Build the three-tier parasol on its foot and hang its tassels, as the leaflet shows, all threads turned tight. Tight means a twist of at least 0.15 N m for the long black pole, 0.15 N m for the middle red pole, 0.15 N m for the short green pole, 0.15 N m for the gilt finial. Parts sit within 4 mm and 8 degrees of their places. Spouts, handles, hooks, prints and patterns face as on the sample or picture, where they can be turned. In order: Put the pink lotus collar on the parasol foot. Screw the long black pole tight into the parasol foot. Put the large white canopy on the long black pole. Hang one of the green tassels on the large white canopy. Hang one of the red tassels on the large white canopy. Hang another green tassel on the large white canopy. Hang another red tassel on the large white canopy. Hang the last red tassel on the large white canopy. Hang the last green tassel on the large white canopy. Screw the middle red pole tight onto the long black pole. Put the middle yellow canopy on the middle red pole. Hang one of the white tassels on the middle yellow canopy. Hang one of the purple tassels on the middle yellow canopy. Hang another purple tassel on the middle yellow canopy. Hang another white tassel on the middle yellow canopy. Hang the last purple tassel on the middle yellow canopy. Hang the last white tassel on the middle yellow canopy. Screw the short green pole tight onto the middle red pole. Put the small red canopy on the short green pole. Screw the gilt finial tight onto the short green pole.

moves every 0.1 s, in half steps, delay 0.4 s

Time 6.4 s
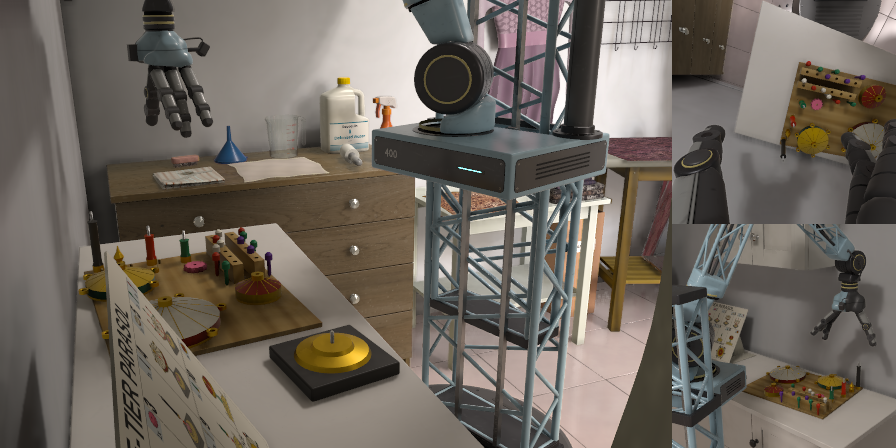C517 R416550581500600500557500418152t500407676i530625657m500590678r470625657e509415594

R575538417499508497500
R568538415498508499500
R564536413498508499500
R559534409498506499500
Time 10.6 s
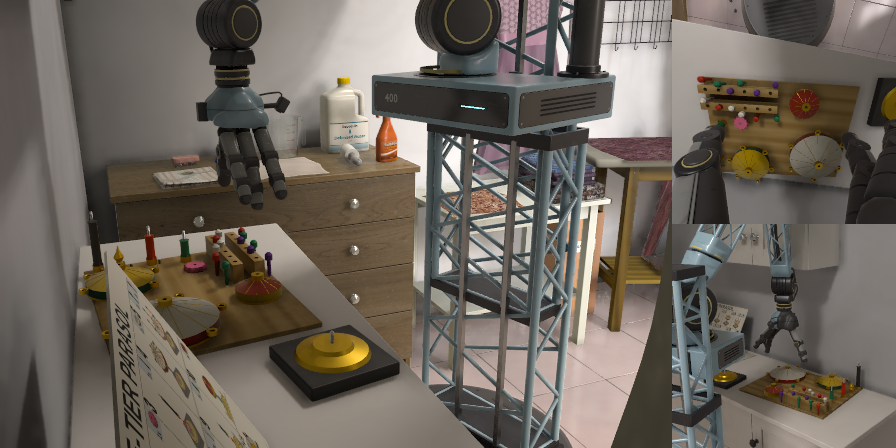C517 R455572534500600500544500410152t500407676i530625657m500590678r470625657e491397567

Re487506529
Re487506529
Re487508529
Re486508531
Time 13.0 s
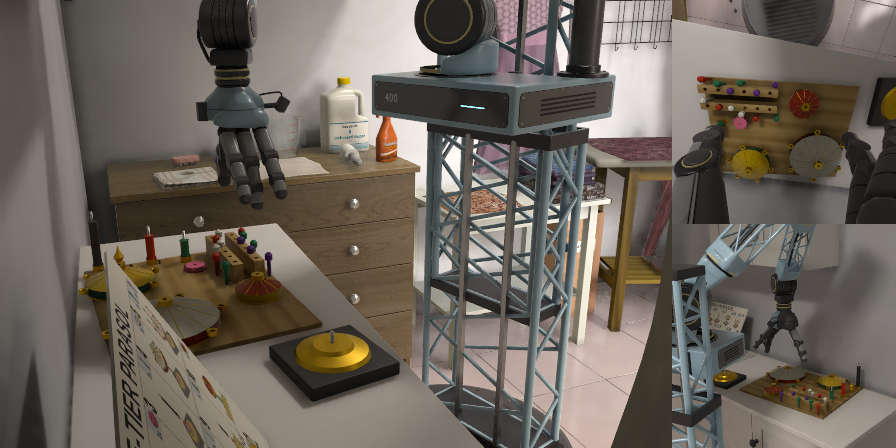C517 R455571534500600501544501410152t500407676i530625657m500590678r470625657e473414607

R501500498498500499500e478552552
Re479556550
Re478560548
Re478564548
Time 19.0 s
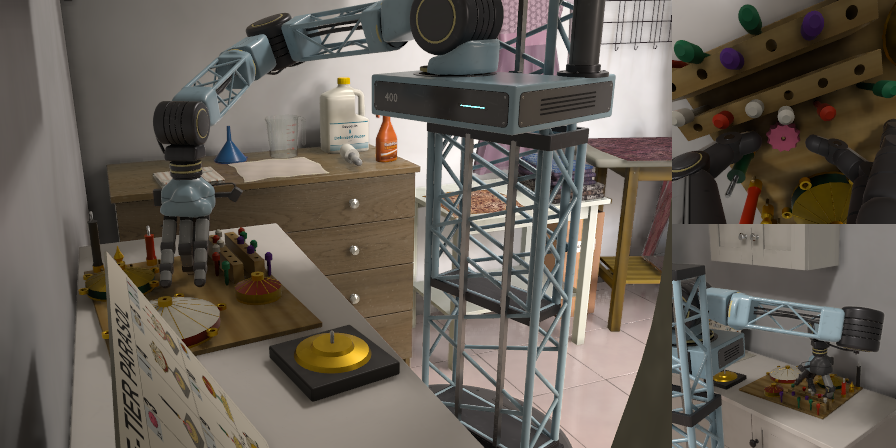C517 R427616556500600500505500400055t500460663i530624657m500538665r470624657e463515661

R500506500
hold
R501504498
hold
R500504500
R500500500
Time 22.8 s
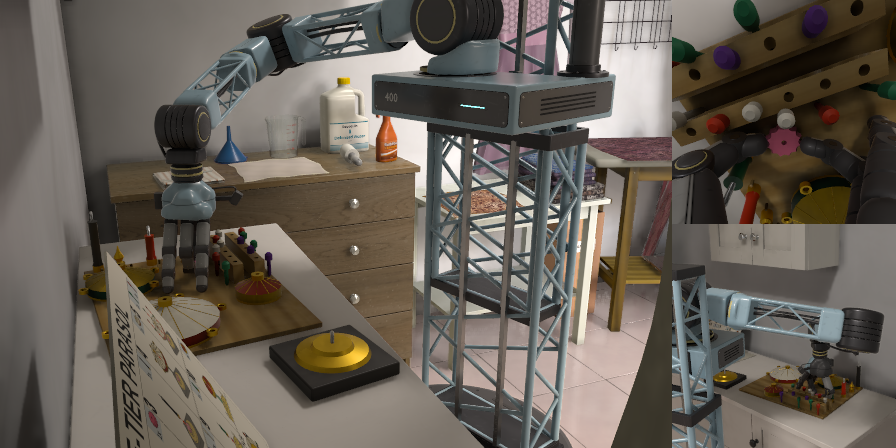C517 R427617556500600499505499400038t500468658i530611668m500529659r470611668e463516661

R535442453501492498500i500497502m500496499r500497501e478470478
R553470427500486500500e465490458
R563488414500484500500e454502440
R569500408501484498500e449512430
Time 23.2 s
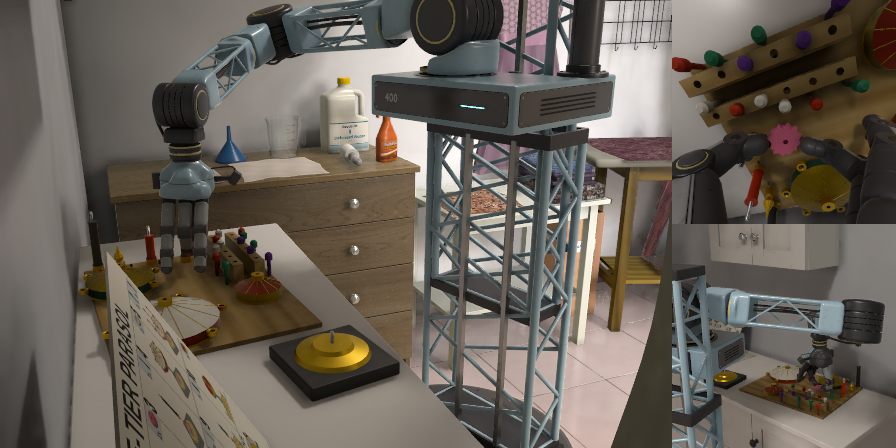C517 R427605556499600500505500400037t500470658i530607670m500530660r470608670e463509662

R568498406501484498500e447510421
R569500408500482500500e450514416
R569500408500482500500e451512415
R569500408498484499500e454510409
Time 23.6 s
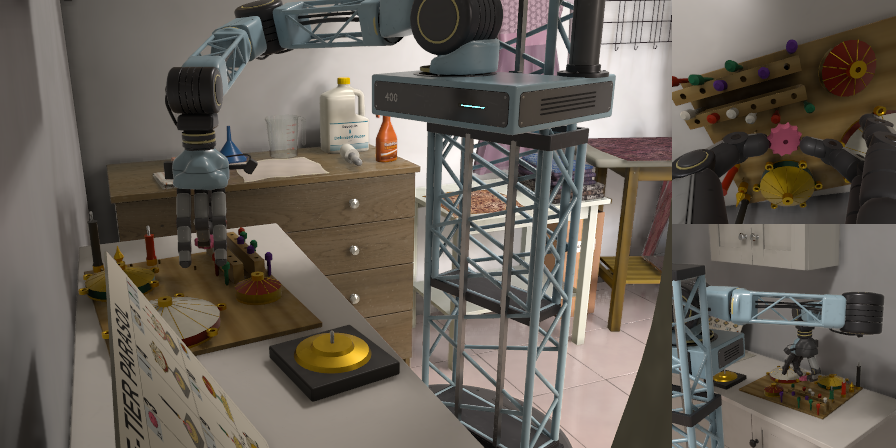C517 R438599541499600500515501401037t500470658i530604672m500530660r470605671e457506654

R569502408498484499500e456512402
R569498408498482499500e461518397
R569498408498482499500e465520391
R569500408500482500500e467516387
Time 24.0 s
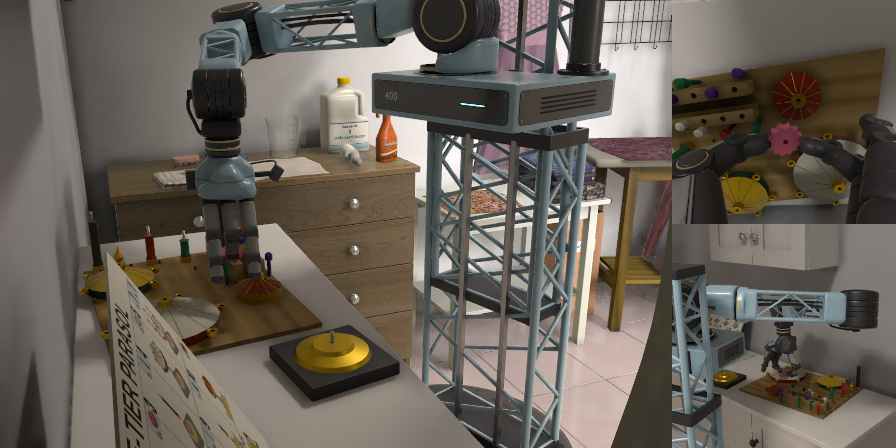C517 R452599522499600501527501404037t500470658i530604672m500530660r470605671e446508637

R569500408500484500500e472514383
R569500408498482499500e479514383
R569502408498482499500e486516380
R568504410498482499500e491514383
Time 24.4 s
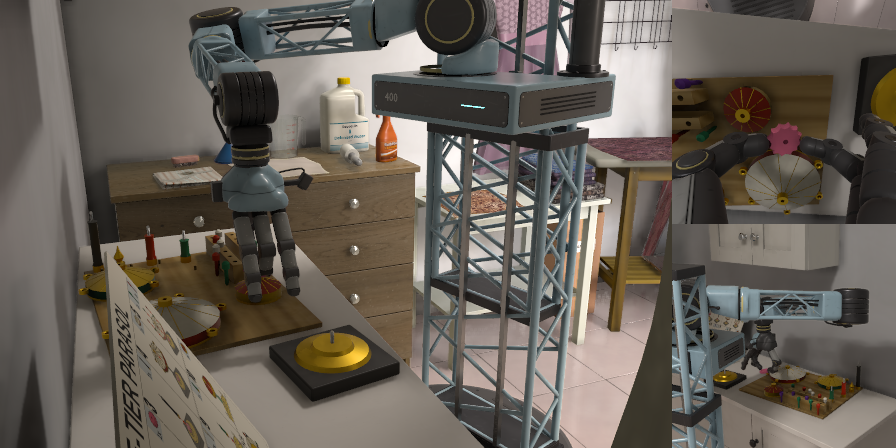C517 R466599504499600501538501407037t500470658i530604672m500529660r470605671e438511616

R569504408498484499500e498516380
R564504413498486499500e503516385
R561506418500486500500e508516390
R548504436500488500500
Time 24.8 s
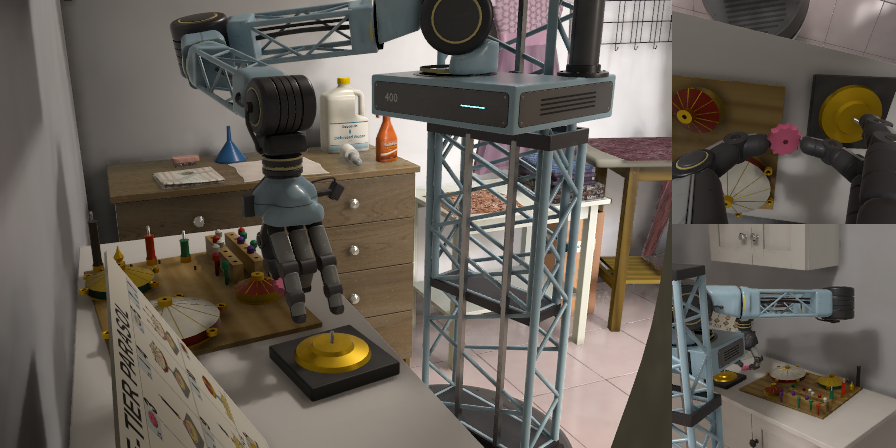C517 R480600485499600501549501413037t500470658i530604672m500529660r470605671e433513592

R536504456498490499500
R518500478
R507500492
hold
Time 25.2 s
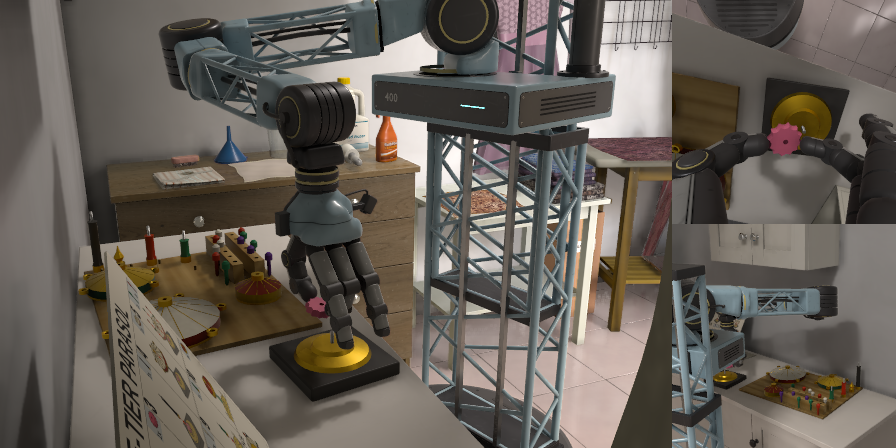C517 R493601467499600501558501418037t500470658i530604672m500530660r470605671e433516567

hold
hold
hold
hold
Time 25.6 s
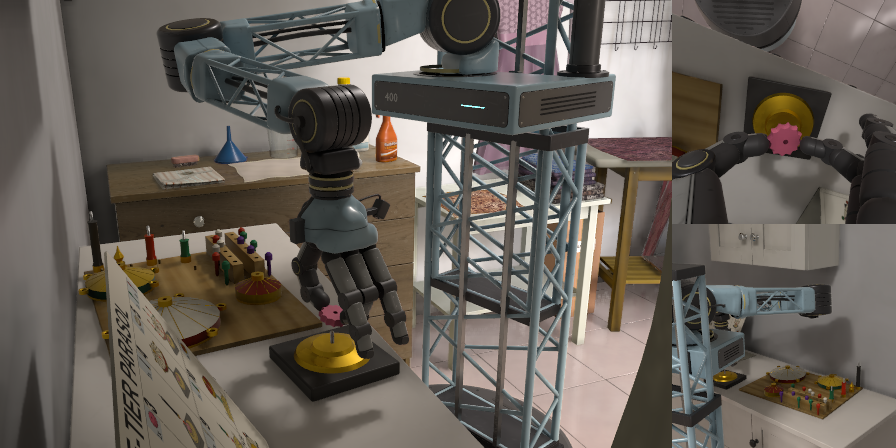C517 R496601463500600500560501420037t500470658i530604672m500529660r470605671e435516559

R497506498500498500500
R493514496e503514499
R493518496
R495516497
R497510498
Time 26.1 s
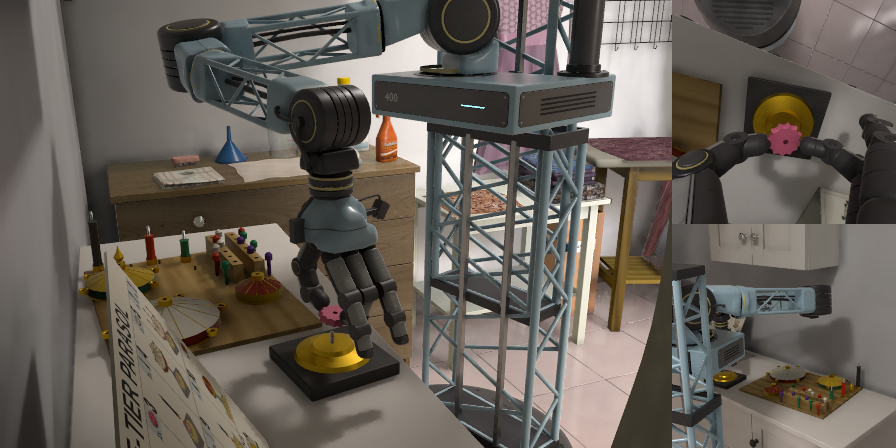C517 R496601463500600500560500420037t500470658i530604672m500529660r470605671e435516560

hold
hold
hold
hold
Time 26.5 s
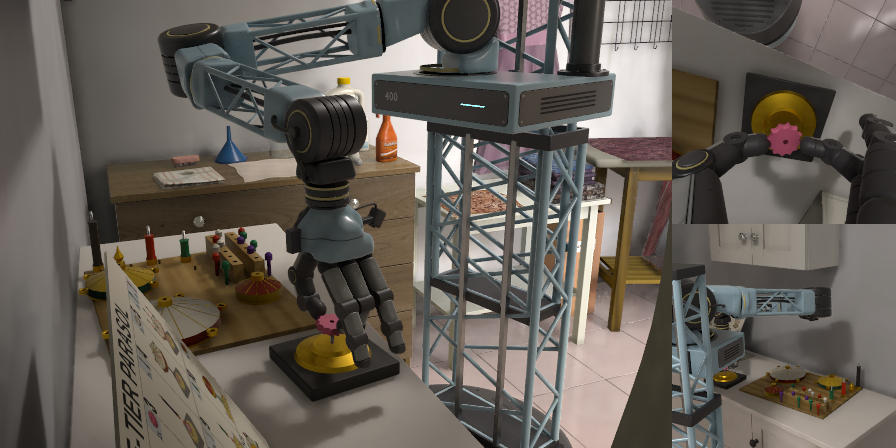C517 R495604462500600500561500421037t500470658i530604672m500529660r470605671e435519560

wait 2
R500502500500498500500
R500504500500496500500
R500506500500496500500
R500510500
R500512500
R501514503
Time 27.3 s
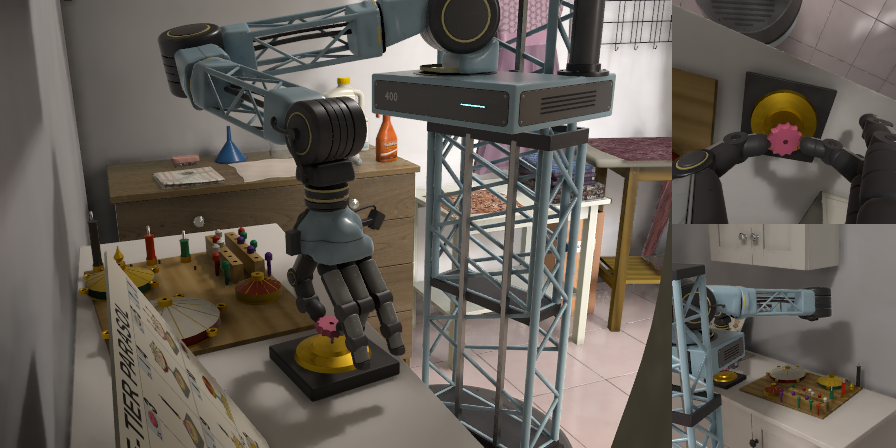C517 R495605462500600500562500421037t500470658i530604672m500529660r470605671e435519559

R499512502
R500512500e502514501
R500512500
R500514500
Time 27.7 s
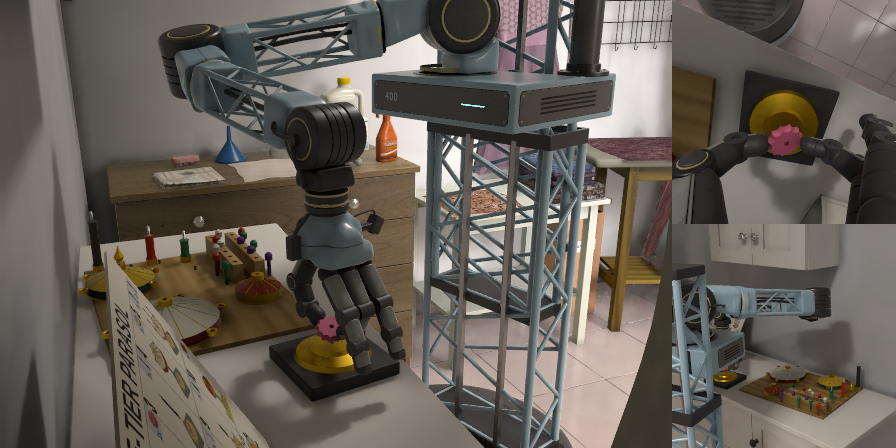C517 R495607462500600500563500422036t500470657i530604672m500529660r470605671e435519559

R500500500
hold
hold
hold
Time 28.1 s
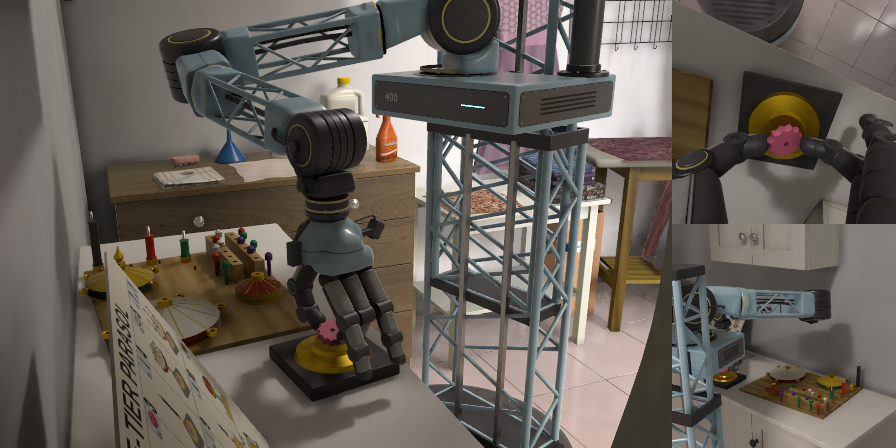C517 R495609462500600500563500422036t500470657i530604672m500529659r470605671e435521560

R498500499
hold
R498500499497500501500
R498500499490498497500
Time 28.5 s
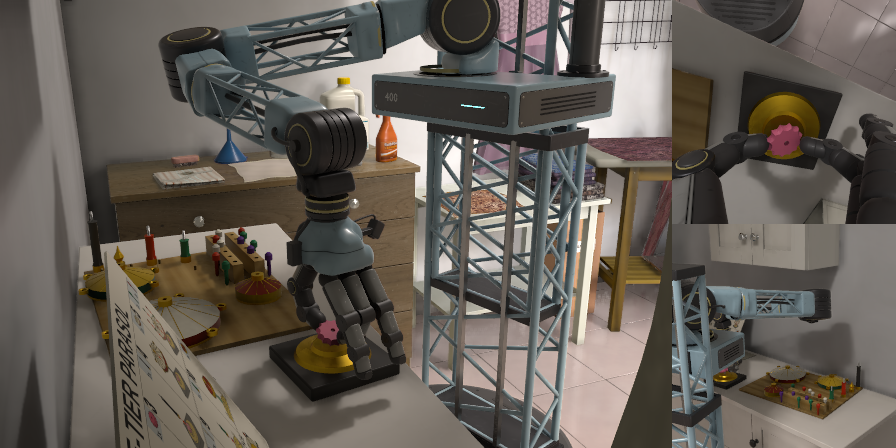C517 R495608462500600500563500422036t500470657i530604672m500529660r470605671e435520559

R499502502484496492500
R498504503477494488500e498532573
R499506502475494487500
R499508502475496487500
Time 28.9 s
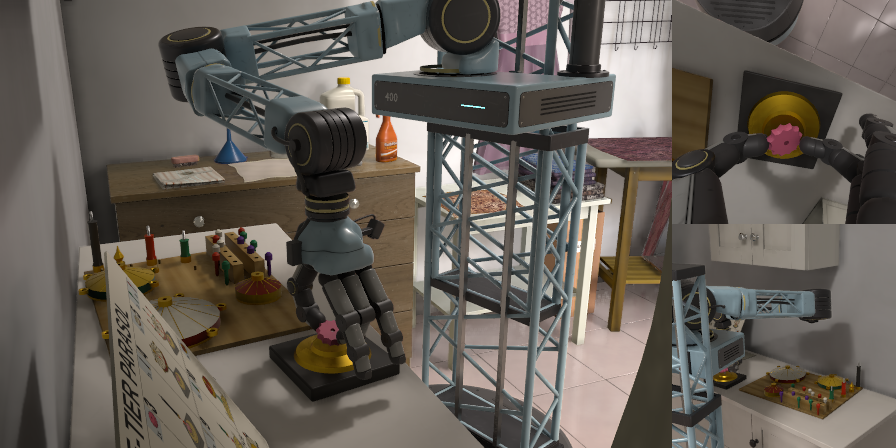C517 R495608462500600499563499422036t500470657i530604672m500529660r470605671e435520560

R499506502480496490500e508540565
R502504501489498496500
R500502500
hold
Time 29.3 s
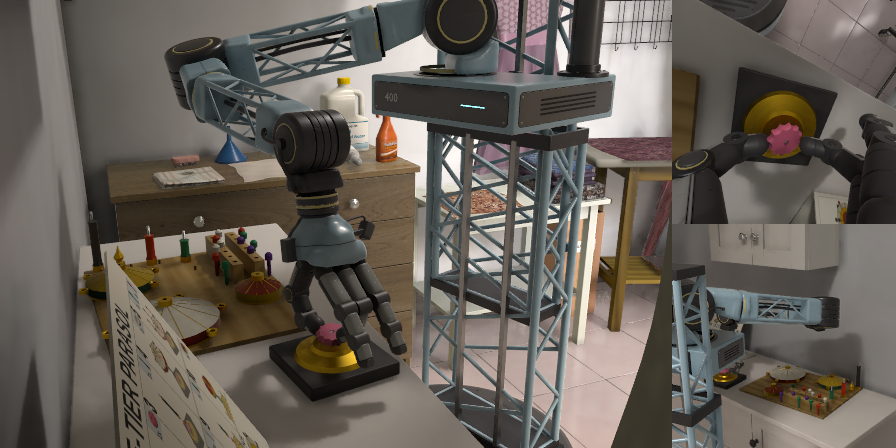C517 R494609462508598484565483426036t500470657i530604672m500529660r470605671e434526572

hold
Rr500499501
R500502500500502500500t500501500m500498499r500500501
Rt500499500m500501500r500500499
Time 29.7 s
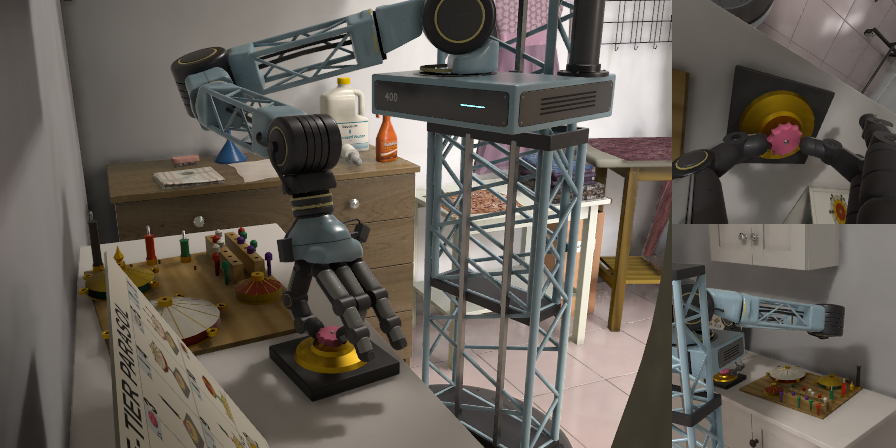C517 R494610462511597477565476428036t500470657i530604672m500529660r470605671e435531581

R502502501498498499500r500500499
Rt500498500m500501500
Rm500501500r500501500
R501500498t500497501m500503500
Rt500493503i500504498m500506502r500503498
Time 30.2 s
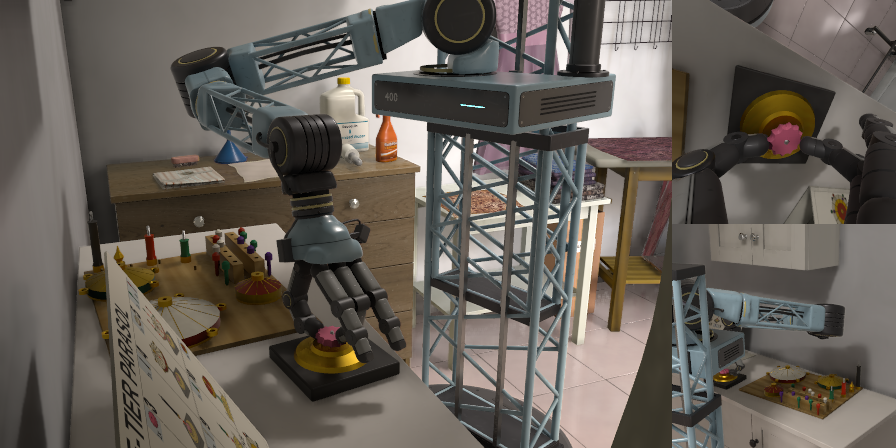C517 R494610462511597477565476428037t500470657i530604672m500530660r470605671e435531581

Rt500489507i500512492m500507505r500511493
Rt500489507i500514490r500515490
Rt500489507i500513490r500513491
Rt500489505i500509493r500508493
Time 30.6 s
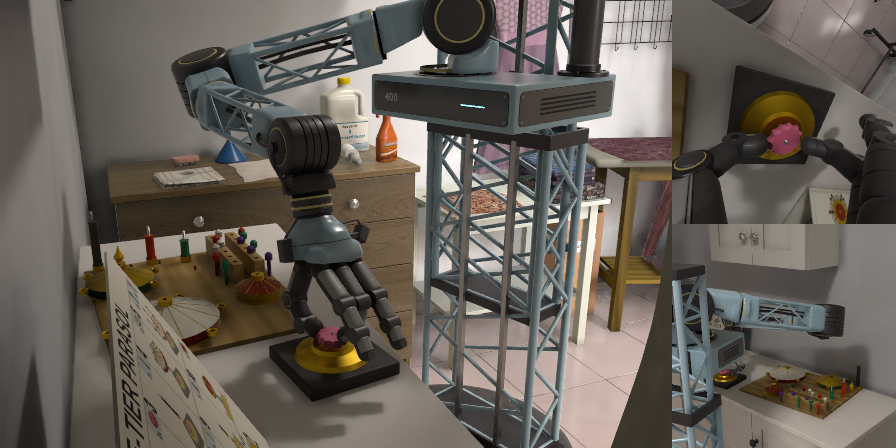C517 R495610462511597477566475429039t500468657i530604672m500531660r470605671e435531581

R499504502503500499500i500506495r500505496
R499496502504500500500t500490503
R498484499511502504500t500491501
R500470496517502510500t500498500i500501499
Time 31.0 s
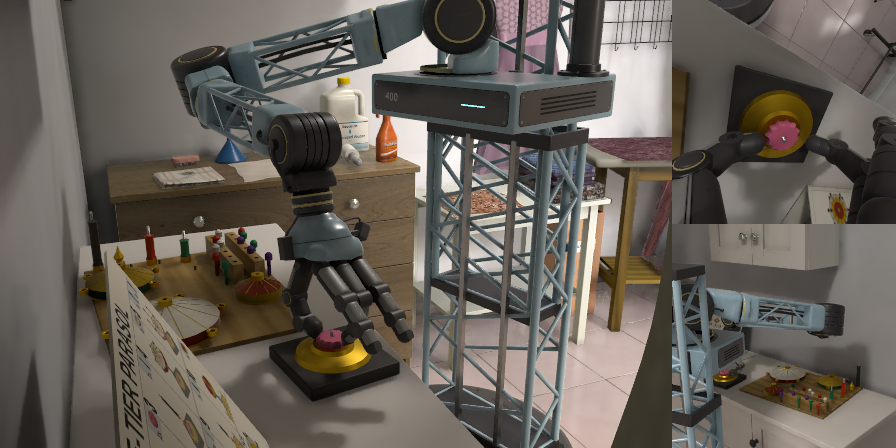C517 R495609462511597477566475429051t500464660i530618662m500538665r470619662e435530581

R501456494525500513500t500503500e494438417
R502454497527500514500t500505499m500499499e500436411
R490462508522502511500t500509495m500496495r500500499e501450444
R473476521514502508500t500511495m500492495e498464487
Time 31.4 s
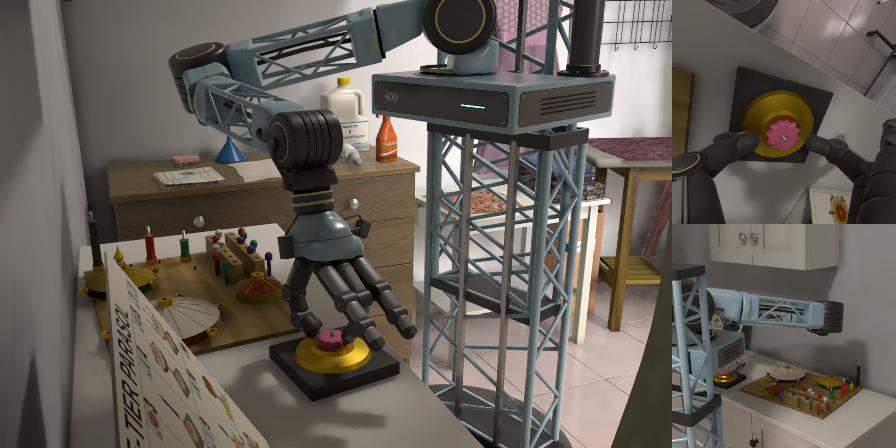C517 R494608463510598481566479427059t500456663i530624658m500538665r470625657e435527577

R449488542508504502500t500511496m500490496r500501499e493478543
R431490557t500508498m500497499e491484581
R417486569502504501500m500497500e492480603
R412486573500506500500t500492504m500498500r500499501e497480610
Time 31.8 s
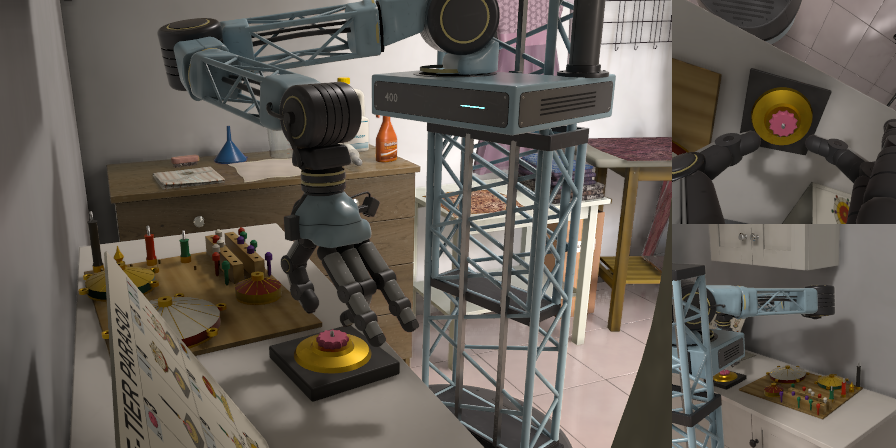C517 R494599462501600497566497425053t500460662i530624657m500536664r470624658e434515563

R409486574500506500500t500501501m500497500e502476609
R411486575500506500500e508482607
R411486575502506501500e511482602
R409486574502506501500e515482595
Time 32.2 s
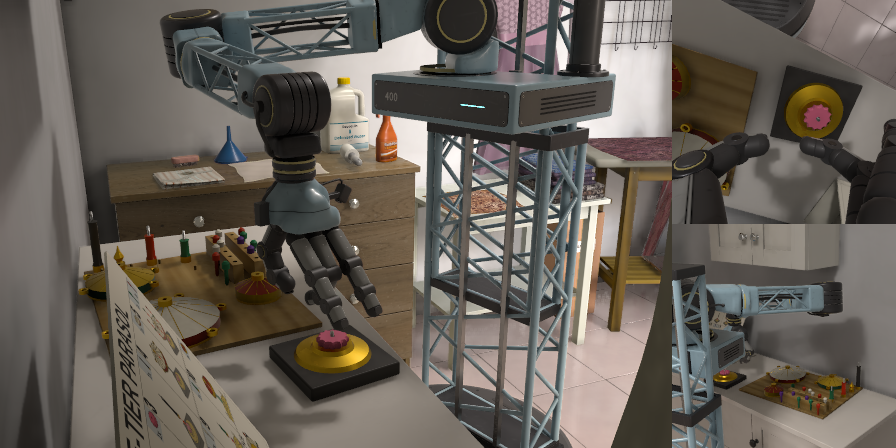C517 R481597473500600500564500423035t500471657i530624657m500529660r470625657e432511576

R409486574502506501500e518478595
R411486575e521480590
R412486573501506503500e522480583
R410486572501506503500e524482580
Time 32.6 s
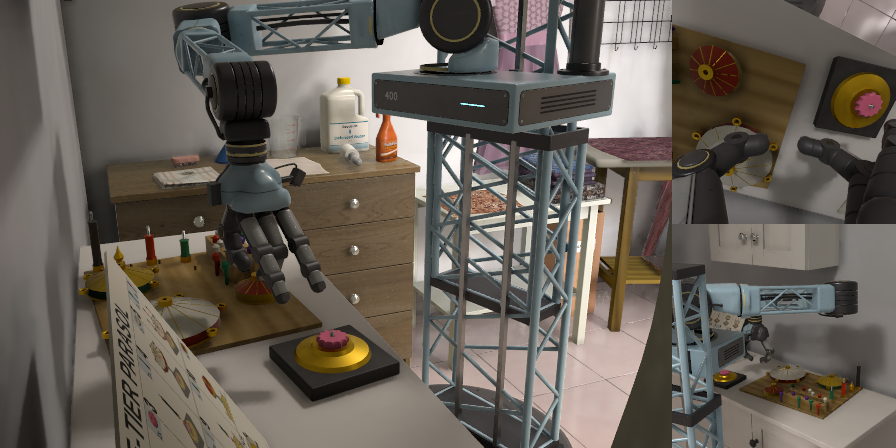C517 R463594488500600500561500421033t500471658i530624657m500527660r470624657e434507599

R411484575497506505500e529484580
R413484576494506510500e535488586
R413486576493506512500e537490583
R412488573495506509500e535490570
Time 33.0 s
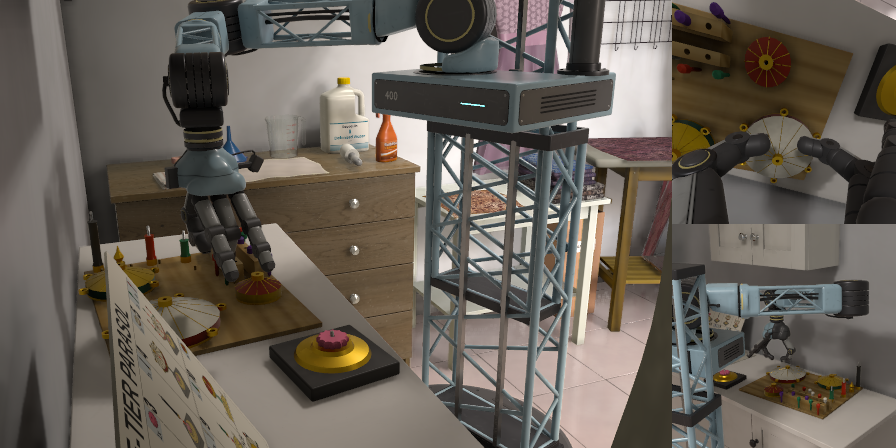C517 R445591503500600500558500419032t500471658i530624657m500526660r470624657e438504617

R409488574503506499500
R407488573509506489500
R407484573509506489500e507488511
R410486572e513502522
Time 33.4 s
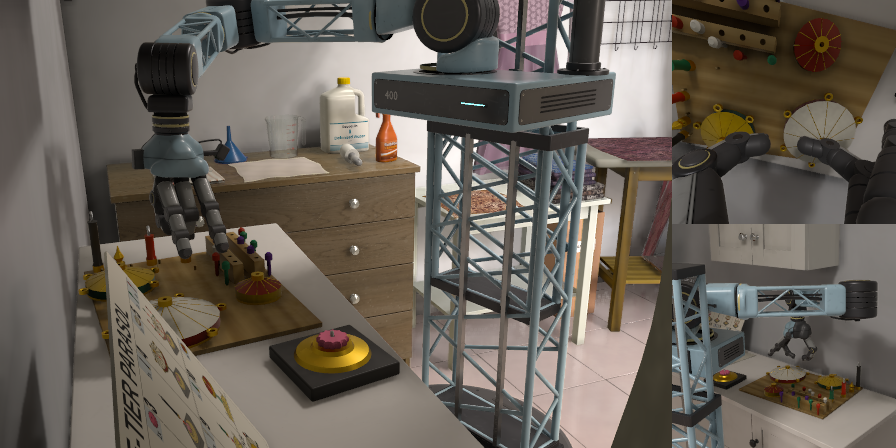C517 R427588519495600496555500416032t500471658i530624657m500526660r470624657e445501634

R413486576501506503500e521504536
R411484575497506510500e525496540
R415492572493506515500e529502545
R421500569491504518500e532506547
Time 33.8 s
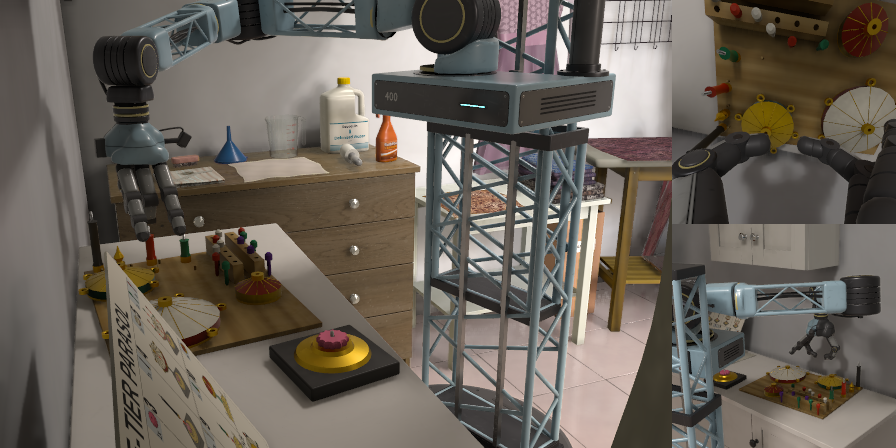C517 R408585533499600500551500414032t500471658i530624657m500526660r470624657e448497641

R440508553492504516500e527514540
R462518533495502513500e517518529
R482518515497502510500e511514516
Re505512510
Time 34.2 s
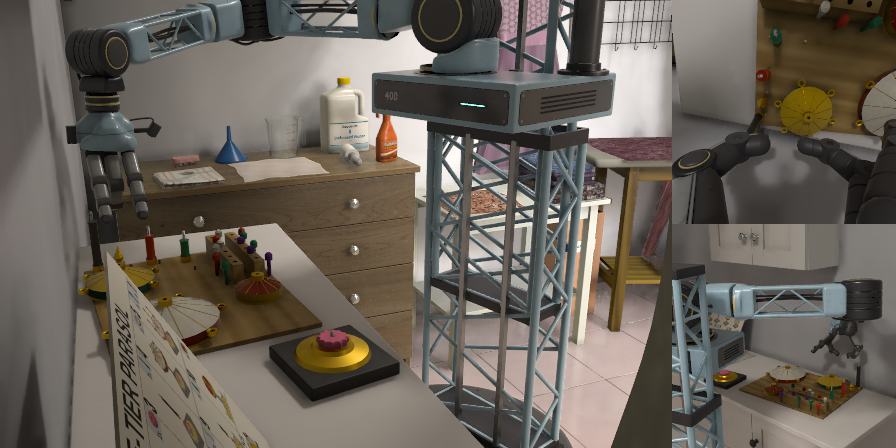C517 R390583549495600497548500412032t500471658i530624657m500526660r470624657e453498649

hold
hold
hold
hold
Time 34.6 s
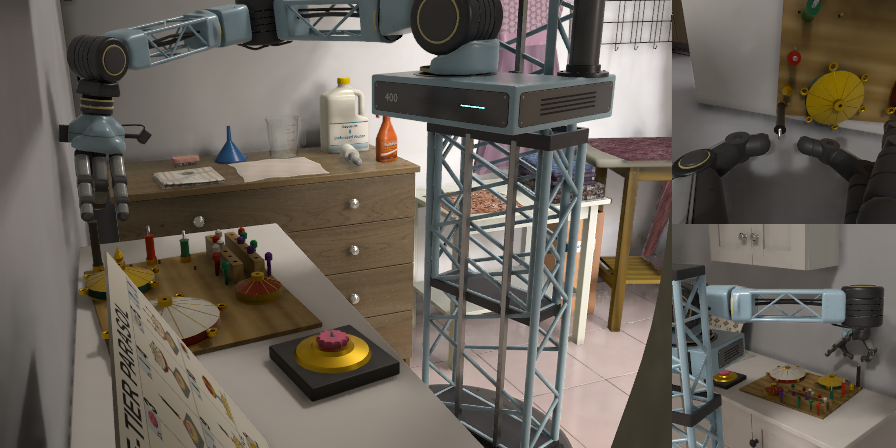C517 R381586557487599493547500412032t500471658i530624657m500526660r470624657e457501655

hold
R493506500497500505500
R486516501494500510500
R488528500494500510500
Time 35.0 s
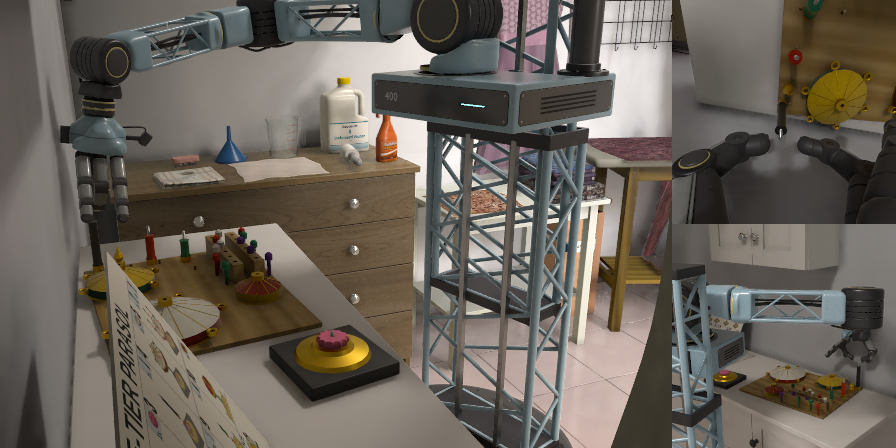C517 R381586557486599493546500411032t500471658i530624657m500526660r470624657e457502655

R496534500
R501538498e502524501
R500538500e499528497
R500534500
R500524500
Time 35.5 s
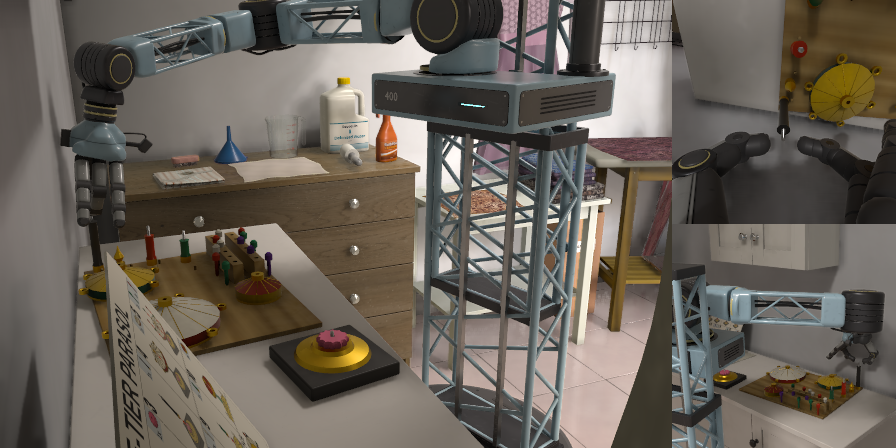C517 R379589557481598490546500411032t500471658i530624657m500526660r470624657e459504657

R502514501
hold
R500500500
Rm500498500
